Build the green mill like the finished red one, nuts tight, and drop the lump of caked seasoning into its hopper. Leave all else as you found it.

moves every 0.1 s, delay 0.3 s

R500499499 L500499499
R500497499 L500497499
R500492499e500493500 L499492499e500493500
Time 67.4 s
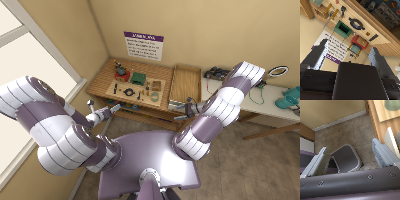C559 R552677326426566508527518595094e591570316 L439659330527562574408538502094e427554282

R499485499e500485501 L499485499e499486501
R499478499e500479500 L499478499e500479500
R499473499e498474498 L500473499e503475497
R500473499e498474498 L500473499e503474497
R500476499e500477499 L500477499e500478499
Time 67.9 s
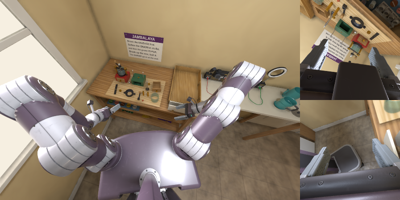C559 R552677326426566508527518595094e591570316 L439658330527562574408538502094e428554281

R500479499e501480501 L500479499e499480501
R499478499e501479500 L499478499e499479500
R499477499e500478500 L499477499e500478500
R499478499e500478500 L499478499e499479500
R500478499e500479500 L500478499e499479501
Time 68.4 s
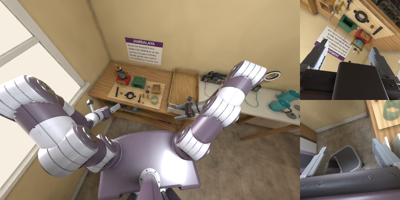C559 R552676326426566508527518595094e590569315 L439657330527562574408538502094e428553281

R500479499e501480500 L500479499e499480501
R500481499e502482501 L500482499e498482502
R500487499e502487503 L499487499e496487504
Re502494502
R499498499 L500498499
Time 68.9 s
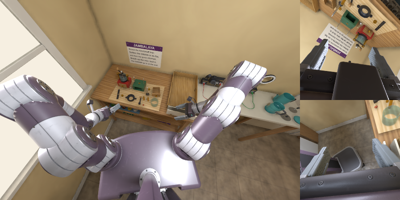C559 R552676326426566508527518595094e591569315 L439657330527562574408538502094e428553281

hold
hold
hold
B501502499
B504507496
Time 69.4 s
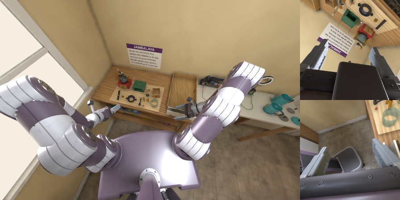C559 R552677326426566508527518595094e591570316 L439658330527562574408538502094e427554282

B509515493
B514523489
B518531485
B523538480
B527544478
B530550475
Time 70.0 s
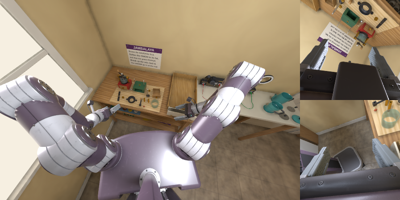C559 R551677327425566509527518595094e587570317 L438658330527562574408538502094e423554284

B532554473
B534556471
B537559470
B537560469
B538561469
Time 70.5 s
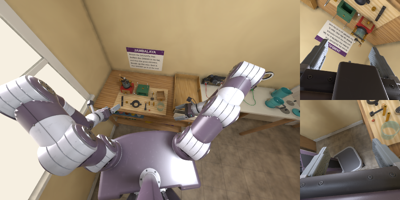C559 R552677326426566508527518595094e588570317 L439658330527562574408538502094e424554285

B536559470
B535558471
B533555472
B531551474
B528545477
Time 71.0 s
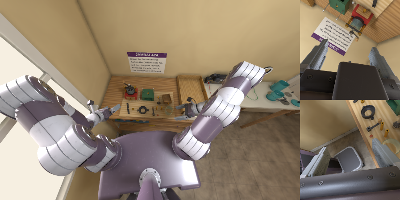C559 R553677326426566508527518595094e589570316 L439659330527562574408539502094e425554284

B524540480
B520533483
B515526487
B511518491
B506511495
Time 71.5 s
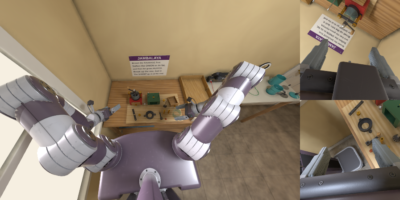C559 R553677326426567508527518595094e591570315 L439659329527562574408539502094e427554282

hold
hold
hold
hold
hold
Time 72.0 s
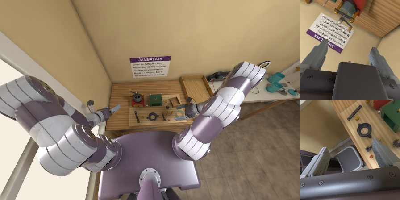C559 R553677326426567508527518595094e592570315 L439658329527562574408539502094e428554281

hold
hold
hold
hold
R497501503499498499500 L500498501499497498497
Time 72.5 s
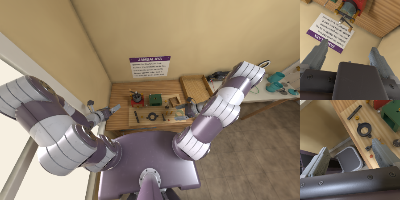C559 R552677326426566508527518595094e591570316 L439658330527562574408538502094e427554282

R492502509497495497500 L499497505498492494494
R485505518495492494500 L498496510496486489500
R480507526494489491500 L497494515494480485496
R476508532494487489500 L496493518494476481500
R474508535494486487500 L496491519494474479497
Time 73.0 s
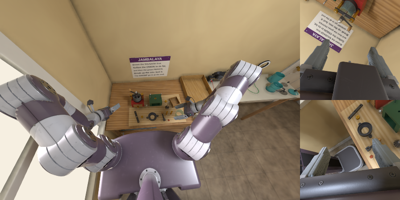C559 R550678329427569503523521595094e584570321 L439658332525562575410544493088e429553283

R473509537495486484500 L497491520495472478500
R474510537498487483500 L498491519496472477497
R475510538501489483500 L498490518498472477500
R476509539503490482500 L497490518498473477497
R476508541505491482500 L498491518499474476500
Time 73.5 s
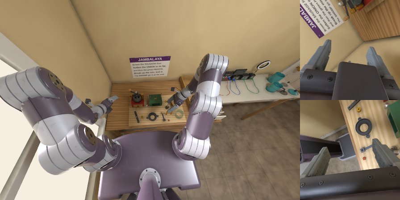C559 R537683347448583478505528596094e559572333 L437654341512563576444568452078e437549286

R475509543508492483500 L498491518500474475497
R475509543511494484500 L498491518501474476500
R475509542513495485500 L498491518502474476497
R476507541514496488500 L499491518502474475500
R479506537513496490500 L499491517503475474497
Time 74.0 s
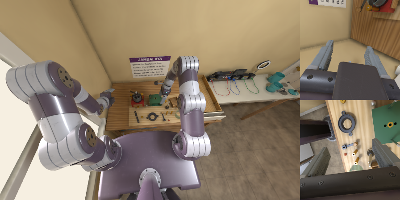C559 R524688369480596478497521598094e538580338 L436650352502563578506578437072e442547288

R485504527511497493500 L499491517503476474500
R491503517508499496500 L499491517504476474497
R497501508 L499490517504476473500
L500491517504477473500
R501499499501499500500 L500491517505477473500
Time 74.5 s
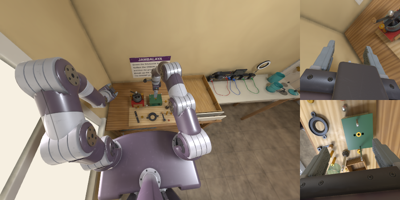C559 R513691387499600498492502600094e527588338 L435646362493560579566563458063e446546291

R501499499 L500491516505478473497
R501499499500500500500 L499492515505480475500
L499493513505482477500
L500495509503487483500
L500496505502492489500
